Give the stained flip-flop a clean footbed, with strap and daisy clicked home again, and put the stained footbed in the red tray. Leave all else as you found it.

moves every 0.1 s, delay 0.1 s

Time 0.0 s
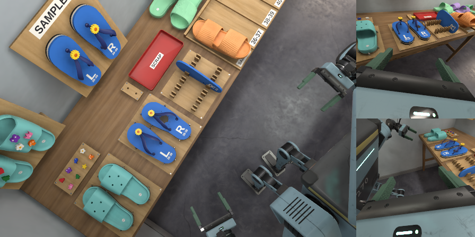C581 R623715302434538435427488567110e700759343 L527742209458540581590511542110e603756121

hold
R500498500 L500498500
R500493500e505489502 L499493499e496508509
R500486499e509480503 L499486499e492514517
R501480500e509474502 L500480500501500500500e491510519
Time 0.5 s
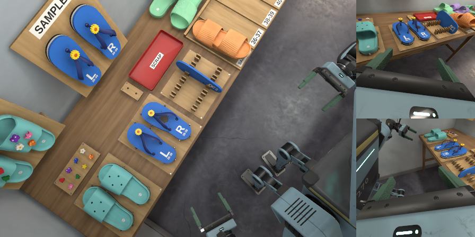C581 R623712302434538435427488567110e701757344 L527739209457540581590511542110e602758122

R501475500501500501500e506472503 L500476501e490501515
R500472500e504469503 L500472501e488492510
R500475500e504472501 L501475500e492486505
R500478500e505475500 L501478500e497484502
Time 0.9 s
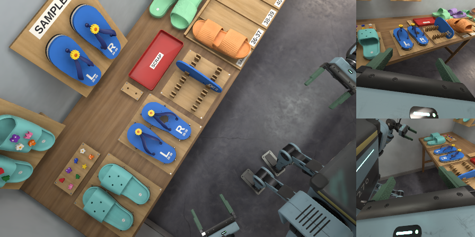C581 R623701302434538435427486567110e703745345 L527728209457539582590510542110e597759129

R500479500e505476499 L501479500e498483501
R500478500e505475498 L500478500500500501500e498482501
R500478499e505474498 L499478500e499481501
R501479499e506475497 L500479500e499481501
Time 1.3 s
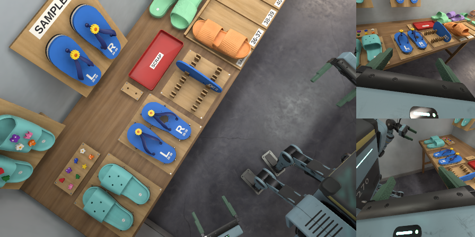C581 R623692301434538435427487567110e705734345 L527719209457538582590511542110e596751129

R501480500e507475496 L500480500e499482501
R500479500e507474496 L500479500e499482501
R500478500e507473495 L500479500e499481501
R500479500e508473494 L500479500e499481501
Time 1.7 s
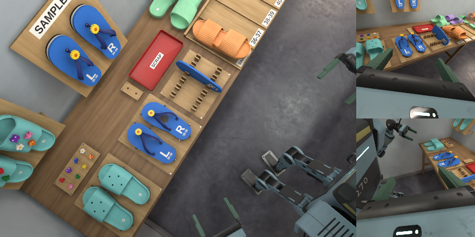C581 R623682301434538435427486567110e708723343 L527710209457538582590511542110e595743130

R500483501e510475492 L500482500e500482501
R499488501e512477490 L500488500500500499500e503484501
R499495501499500499500e509485493 L500495500499500499500e503489501
R499501501e505495497 L500501501499500499500
